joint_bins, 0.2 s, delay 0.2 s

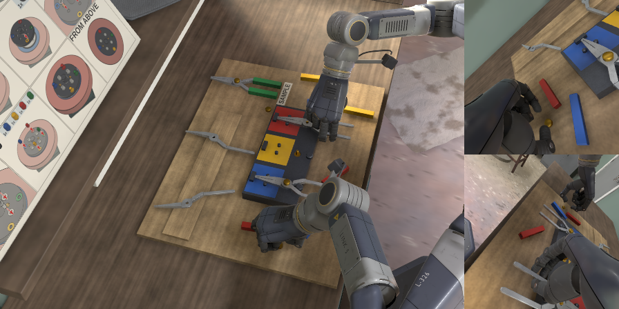R joints 56 60 -81 106 87 -77 -45, 403 -111 45, 4 0 -100, 3 100 0, 6, tips 15 34 124, 24 54 126, 6 55 126, -10 43 56, -22 42 51. L joints 59 85 -108 122 39 -66 78, 437 185 30, 0 0 -100, -100 0 0, 13, tips 18 -27 107, 17 -66 108, 6 -44 74, -10 -40 66, -21 -39 59. Torso joints 496. Base. Camera 267 815 1094, 24 -59 -77, -95 -32 -5

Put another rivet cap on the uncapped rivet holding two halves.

128 128 128 128 128 128 128 48 128 128 128 128 130 128 128 130 128 128 126 132 128 127 131 128 128 128 128 128 128 128 34 128 128 128 128 128 128 128 128 128 128 128 128 128 128 128 128 128 128 128
